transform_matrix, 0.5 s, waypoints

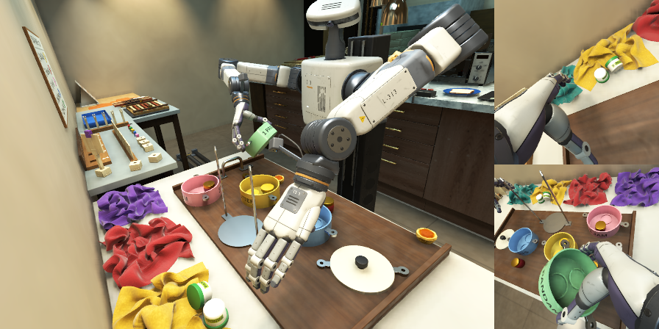R 425 51 170, -43 63 -65, 90 22 -38, 96, tips 15 -22 118, 21 115 120, 4 115 121, -13 111 119, -28 105 102. L 601 551 126, 0 0 -100, -94 -34 0, 96, tips 15 33 109, 21 -127 110, 4 -128 111, -13 -128 107, -30 -123 86. Base. Camera 768 867 488, -31 -85 -43, -92 38 -10
right matrix: 0.096 0.897 -0.432 0.425 0.748 0.221 0.625 0.051 0.656 -0.383 -0.650 0.170; gripper: 0.096; thumb: 0.015 -0.022 0.118; index: 0.021 0.115 0.120; middle: 0.004 0.115 0.121; ring: -0.013 0.111 0.119; little: -0.028 0.105 0.102
left matrix: 0.344 -0.939 -0.003 0.601 -0.939 -0.344 -0.004 0.551 0.003 0.004 -1.000 0.126; gripper: 0.096; thumb: 0.015 0.033 0.109; index: 0.021 -0.127 0.110; middle: 0.004 -0.128 0.111; ring: -0.013 -0.128 0.107; little: -0.030 -0.123 0.086
base: 0.000 0.000 0.000

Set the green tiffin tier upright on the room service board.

right matrix: -0.238 0.898 -0.371 0.414 0.824 0.389 0.413 0.051 0.515 -0.207 -0.832 0.152; thumb: 0.012 -0.012 0.121; index: 0.020 0.101 0.124; middle: 0.004 0.105 0.124; ring: -0.011 0.104 0.121; little: -0.028 0.105 0.101
left matrix: 0.346 -0.938 0.005 0.601 -0.938 -0.346 -0.006 0.551 0.007 -0.003 -1.000 0.126; middle: 0.004 -0.129 0.110; little: -0.030 -0.123 0.087
